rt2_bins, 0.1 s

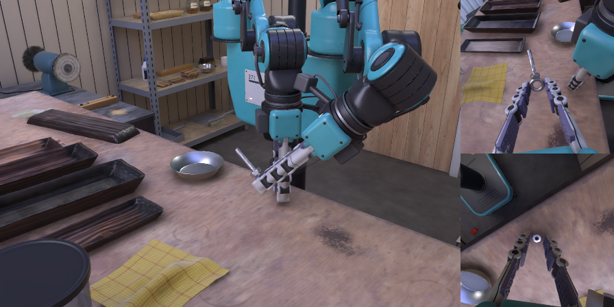R 500 355 24, 0 0 -100, 68 73 0, 28. L 598 406 99, 19 -68 -71, -97 -26 0, 30. Camera 1123 827 443, -66 -63 -41, -68 73 -3

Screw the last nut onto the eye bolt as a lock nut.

0 128 128 128 128 128 128 193 128 128 128 128 128 128 210
